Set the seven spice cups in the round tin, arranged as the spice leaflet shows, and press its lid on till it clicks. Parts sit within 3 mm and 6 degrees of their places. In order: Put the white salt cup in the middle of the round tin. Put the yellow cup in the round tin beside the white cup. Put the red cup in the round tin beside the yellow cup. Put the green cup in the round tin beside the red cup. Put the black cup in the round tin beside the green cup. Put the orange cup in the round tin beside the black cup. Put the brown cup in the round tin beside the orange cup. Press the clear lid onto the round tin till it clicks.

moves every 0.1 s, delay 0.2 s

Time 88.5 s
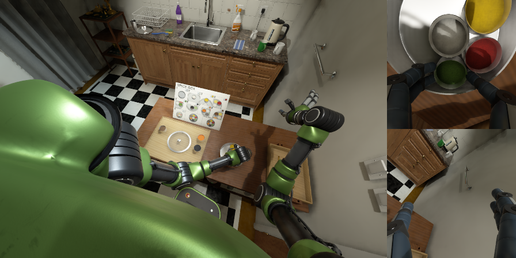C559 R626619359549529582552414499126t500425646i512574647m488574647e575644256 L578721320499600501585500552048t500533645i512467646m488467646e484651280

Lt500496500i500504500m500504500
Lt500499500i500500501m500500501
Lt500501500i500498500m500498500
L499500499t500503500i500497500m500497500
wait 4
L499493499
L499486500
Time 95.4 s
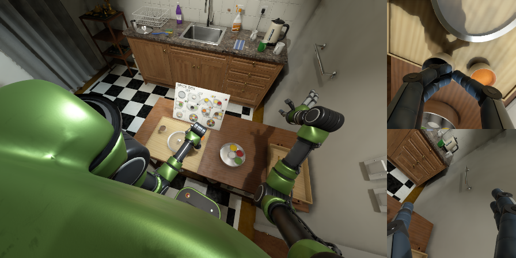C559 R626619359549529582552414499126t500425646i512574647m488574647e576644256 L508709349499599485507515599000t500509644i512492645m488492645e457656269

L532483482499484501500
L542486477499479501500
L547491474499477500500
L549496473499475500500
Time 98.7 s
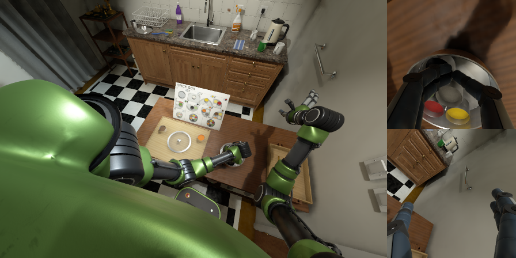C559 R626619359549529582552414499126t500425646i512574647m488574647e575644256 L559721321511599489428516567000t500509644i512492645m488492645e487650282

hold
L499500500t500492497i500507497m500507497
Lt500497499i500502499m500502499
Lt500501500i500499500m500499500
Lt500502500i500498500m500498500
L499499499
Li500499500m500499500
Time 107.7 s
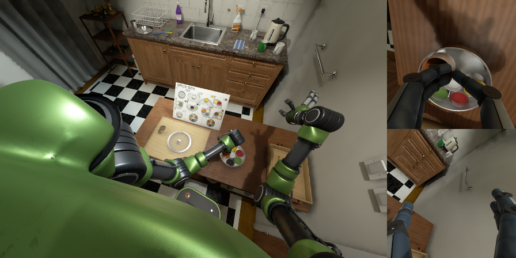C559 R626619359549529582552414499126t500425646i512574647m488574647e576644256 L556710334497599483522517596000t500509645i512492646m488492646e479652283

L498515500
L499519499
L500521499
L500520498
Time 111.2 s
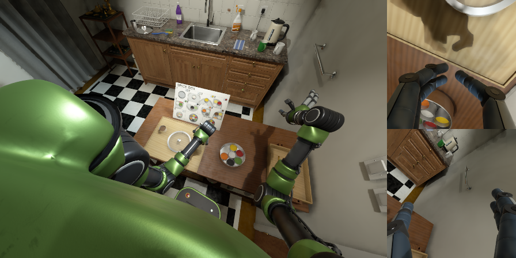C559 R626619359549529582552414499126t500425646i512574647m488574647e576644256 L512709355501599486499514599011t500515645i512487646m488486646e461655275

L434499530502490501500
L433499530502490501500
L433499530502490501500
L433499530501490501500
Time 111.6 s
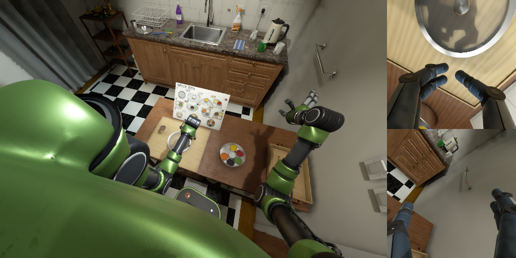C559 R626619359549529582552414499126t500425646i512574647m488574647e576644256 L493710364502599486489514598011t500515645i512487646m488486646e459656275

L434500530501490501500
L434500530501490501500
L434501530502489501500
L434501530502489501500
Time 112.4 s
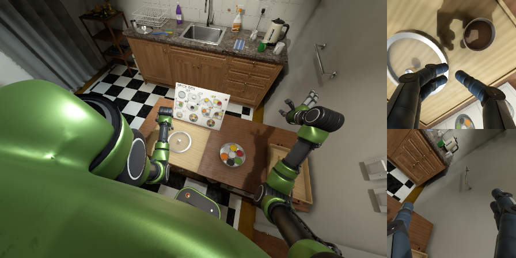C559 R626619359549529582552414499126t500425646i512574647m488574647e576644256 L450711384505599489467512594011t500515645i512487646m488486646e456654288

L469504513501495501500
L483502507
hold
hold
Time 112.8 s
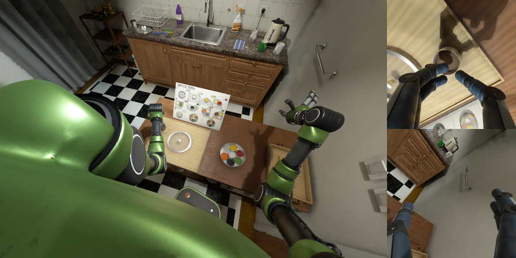C559 R626619359549529582552414499126t500425646i512574647m488574647e576644255 L436713390505599490460511591011t500515645i512487646m488486646e454652295

hold
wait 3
L501499498
hold
hold
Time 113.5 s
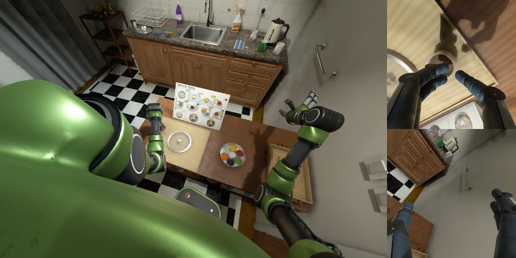C559 R626619359549529582552414499126t500425646i512574647m488574647e576644256 L435713391504599490459511591011t500515645i512487646m488486646e453652295

hold
hold
L500502499
L500506499
L500513499
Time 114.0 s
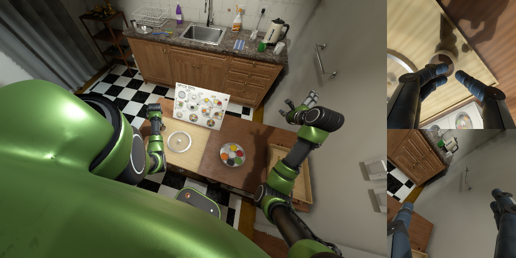C559 R626619359549529582552414499126t500425646i512574647m488574647e576644256 L435713391504599490459511591011t500515645i512487646m488486646e453652295

L500518499
L500517499
L500514499
hold
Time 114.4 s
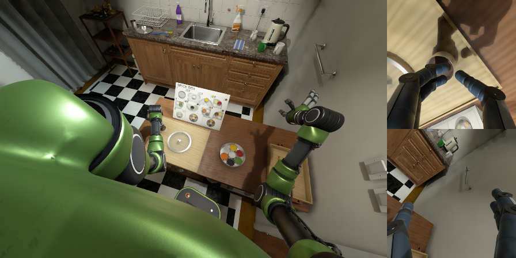C559 R626619359549529582552414499126t500425646i512574647m488574647e576644256 L435718391504599490460511591011t500515645i512487646m488486646e453652295

hold
Li500499501m500499501
L500502498t500496500i500502501m500502501
Li500503501m500503501
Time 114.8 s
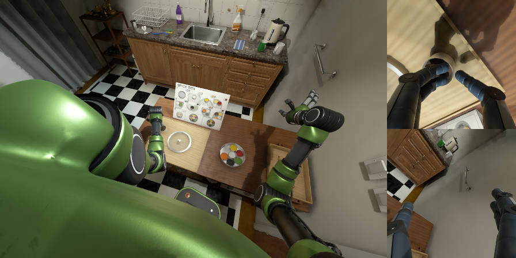C559 R626619359549529582552414499126t500425646i512574647m488574647e576644256 L435720391504599490460511591011t500515645i512487646m488487646e453652296

Lt500496500i500504500
Li500504500m500504500
Lt500501500i500504500m500504500
Lt500501500i500504501m500504501
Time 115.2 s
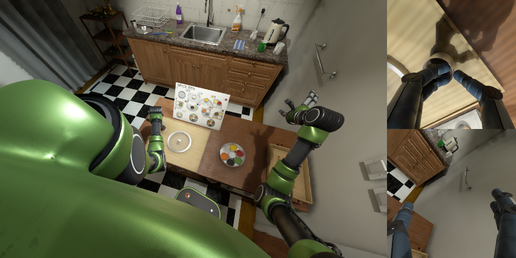C559 R626619359549529582552414499126t500425646i512574647m488574647e576644256 L435720391504599490460510591004t500511646i512491646m488490646e453652296

Lt500499499i500499500m500499500
Lt500493497i500502499m500502499
Lt500488495i500505497m500505497
Lt500485493i500509496m500508496
Lt500487494
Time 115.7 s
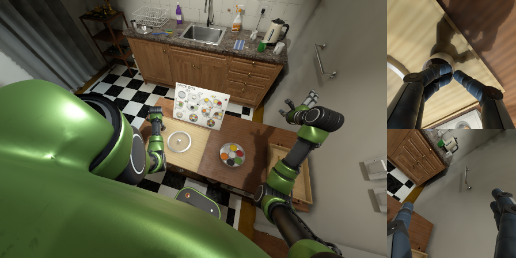C559 R626619359549529582552414499126t500425646i512574647m488574647e576644256 L435720391504599490460510591002t500511645i512492646m488492646e453652296

L501499498t500488495m500508497
L501494498499500500500
L500485498498500499500
L500474499498500499500
L499470500497500499500
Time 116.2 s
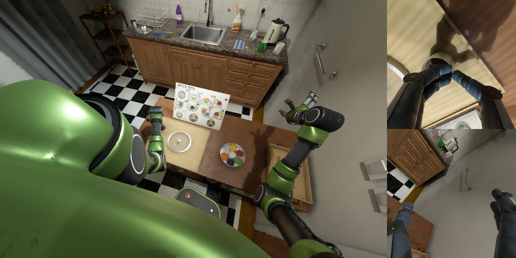C559 R626619359549529582552414499126t500425646i512574647m488574647e576644256 L435720391504599490459511591000t500509644i512492646m488492646e453652296

L500474499
L500481499498500499500
hold
hold
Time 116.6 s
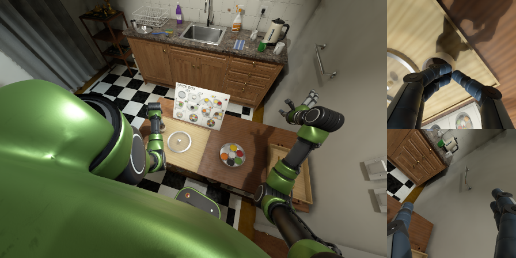C559 R626619359549529582552414499126t500425646i512574647m488574647e576644256 L435711391505599487460514590000t500509644i512492646m488492646e453652297

hold
Lm500510496
hold
L501498498
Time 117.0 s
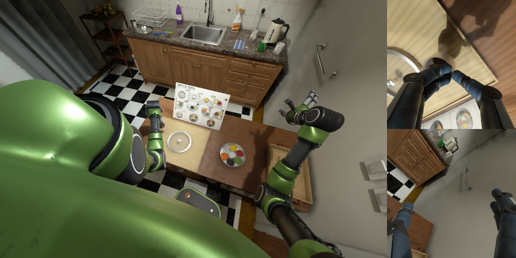C559 R626619359549529582552414499126t500425646i512574647m488574647e576644256 L435710391506599486460515590000t500509644i512492646m488492646e453652297

L505495497500501500500
L512491495500503500500
L526486490500506500500
L541483485499510500500
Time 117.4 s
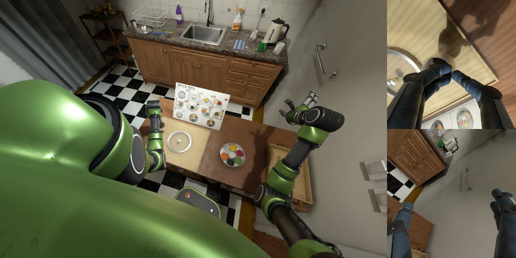C559 R626619359549529582552414499126t500425646i512574647m488574647e576644256 L436709390506599486461515591000t500509644i512492646m488492646e453652296

L557486479499514500500
L570491475499518499500
L578496471499520499500
L582498470499521499500
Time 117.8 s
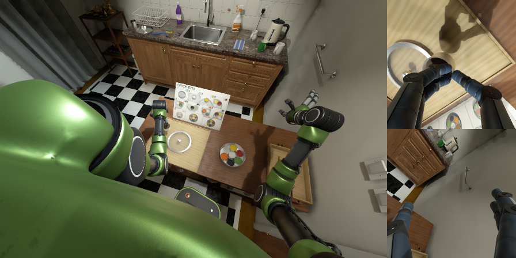C559 R626619359549529582551414499126t500425646i512574647m488574647e576644256 L452704385504599485473515595000t500509644i512492646m488492646e457653290

L582499470499521499500
L583500470499521499500
L582500470499521499500
L583500470499521499500
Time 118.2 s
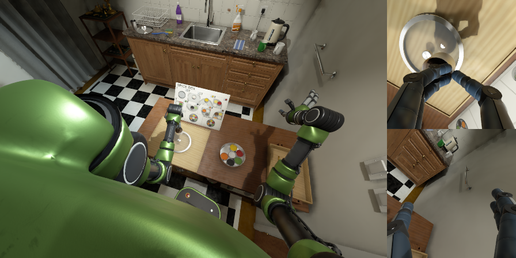C559 R626619359549529582552414499126t500425646i512574647m488574647e576644256 L479704376500599484497516599000t500509644i512492646m488492646e460655283

L583500470499520499500
L583500470499520499500t500490496i500510496
L583499470499520499500
L583499470499521500500
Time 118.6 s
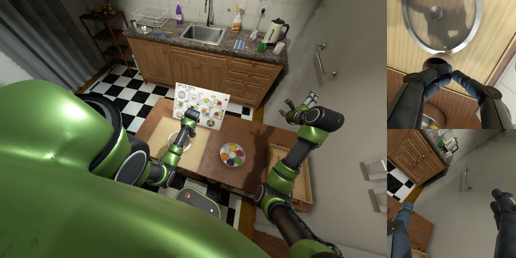C559 R626619359549529582552414499126t500425646i512574647m488574647e576644256 L509704365495599484522517596000t500509644i512492646m488492646e464655282

L583499470499521500500
L583500470499521499500
L581500471499520499500
L578502472499520499500
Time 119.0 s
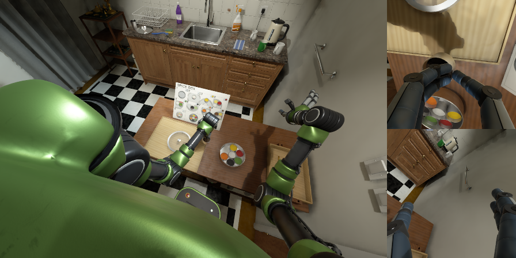C559 R626619359549529582552414499126t500425646i512574647m488574647e576644256 L532704357491598484541518589000t500510645i512492646m488492646e472653286

L571505475499518499500
L562508478499516499500
L546508483499511500500
L532507488499508499500
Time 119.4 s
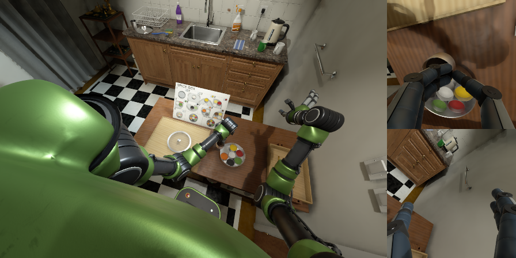C559 R626619359549529582552414499126t500425646i512574647m488574647e575644256 L556706349488598485559519578000t500510645i512492646m488492646e483650290

L517504493
L507501497500502499500
hold
hold
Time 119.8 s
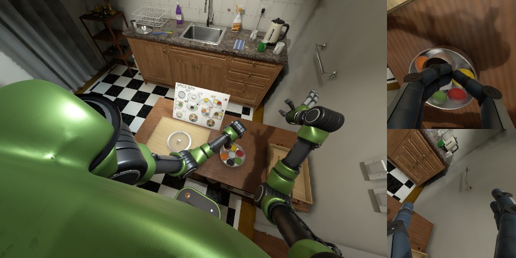C559 R626619359549529582552414499126t500425646i512574647m488574647e575644256 L564708346487598485565519574000t500510645i512492646m488492646e488648292

hold
L499500499
hold
L498500499
L498500499
hold
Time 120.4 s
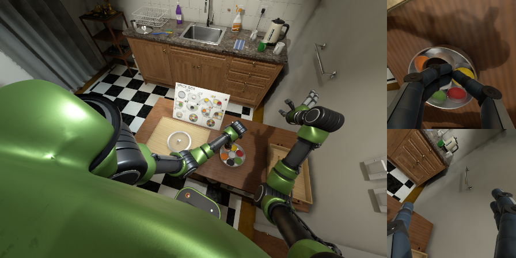C559 R626619359549529582552414499126t500425646i512574647m488574647e575644256 L564708346487598486565519574000t500510645i512492646m488492646e488648292

hold
hold
L498503500
L498506500
L497509501
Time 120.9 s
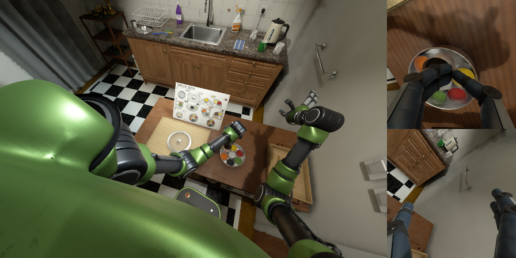C559 R626619359549529582552414499126t500425646i512574647m488574647e576644256 L564709346487598486565519574000t500510645i512492646m488492646e488648291

L497510501
L497510501
L498510500
L499507500
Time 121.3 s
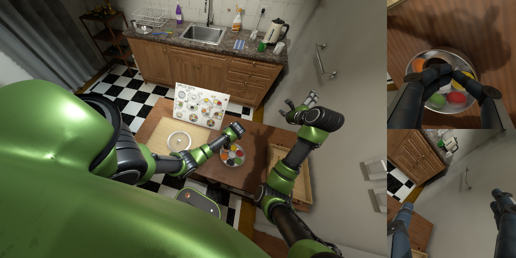C559 R626619359549529582552414499126t500425646i512574647m488574647e576644256 L563712346487598486565519574000t500510645i512492646m488492646e488648292

hold
hold
hold
hold
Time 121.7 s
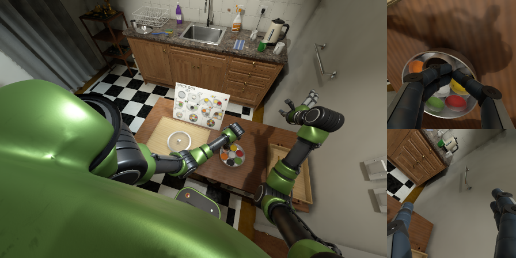C559 R626619359549529582552414499126t500425646i512574647m488574647e576644256 L563714347487598486565519574000t500510645i512492646m488492646e488648292

hold
hold
Lt500490496m500510495
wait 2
L500502499
L501507499
L501511499501500500500
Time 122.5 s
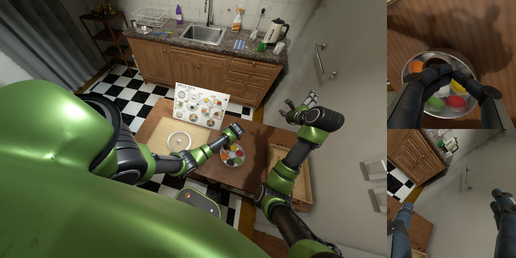C559 R626619359549529582552414499126t500425646i512574647m488574647e575644256 L563714347487598486565519574000t500510645i512492646m488493645e488648292

L500513499
L499512499503500498500
L499510499505500495500
L499507498506500494500
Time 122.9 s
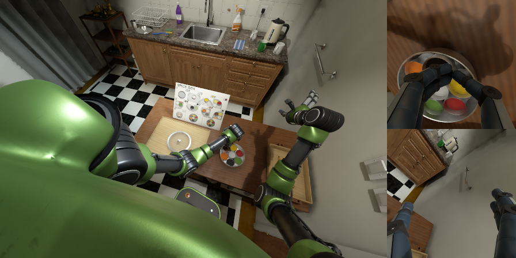C559 R626619359549529582552414499126t500425646i512574647m488574647e575644256 L564718346487598486565519574000t500510645i512492646m488493645e489647292

L499505498505500495500
L499502499504500497500
hold
hold
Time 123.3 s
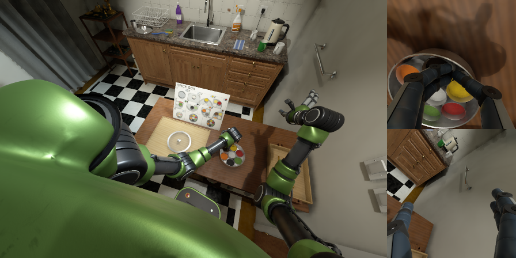C559 R626619359549529582552414499126t500425646i512574647m488574647e576644256 L564720346493599492565510575000t500510645i512492646m488493645e486649289

hold
L499499499503500497500t500493497i500508497m500507497
L498499499506500494500t500498499i500503499m500502499
L497498498509500492500t500501500i500499500m500499500
